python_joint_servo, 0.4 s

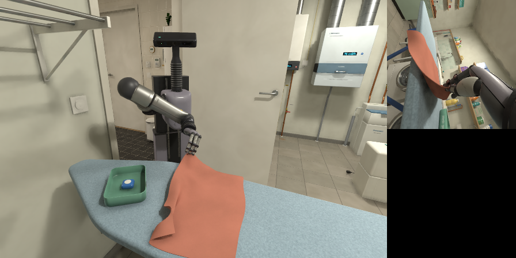R joints 123 28 53 133 -152 -94 95, 495 -64 943, 59 -43 -69, 81 25 53, 0, tips 11 42 103, 19 43 106, 3 41 105, -10 38 102. Torso joints 680. Camera 1124 -288 1279, -88 33 -33, 34 94 1
arm.servo_j([2.142, 0.488, 0.916, 2.325, -2.651, -1.641, 1.664])
arm.gripper.move(0.000)
arm.move_thumb(0.011, 0.042, 0.103)
arm.move_index(0.019, 0.043, 0.106)
arm.move_middle(0.003, 0.041, 0.105)
arm.move_ring(-0.010, 0.038, 0.102)
torso.move(0.680)

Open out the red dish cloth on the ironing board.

arm.servo_j([2.164, 0.430, 0.844, 2.355, -2.596, -1.736, 1.959])
arm.move_thumb(0.017, 0.070, 0.086)
arm.move_index(0.014, 0.020, 0.094)
arm.move_middle(0.004, 0.032, 0.100)
arm.move_ring(-0.010, 0.039, 0.102)
